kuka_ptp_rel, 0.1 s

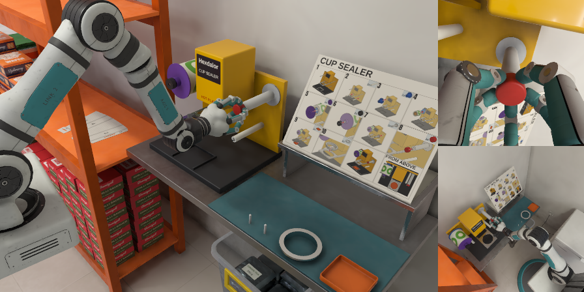R joints -7 42 115 -2 -66 44, 764 100 1050, 99 16 -1, 11 -68 72, 31, tips 0 -24 145, 23 -8 145, 14 18 145, -14 19 145, -22 -7 145. Torso joints 704. Base. Camera 56 -771 1619, 50 68 -53, 81 -59 0

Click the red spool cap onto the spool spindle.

PTP_REL {A1 0.00, A2 0.36, A3 -0.78, A4 0.00, A5 0.44, A6 0.01}
GRIP(15.8)
SET_middle({middle_x -1.0, middle_y -0.1, middle_z -1.0})
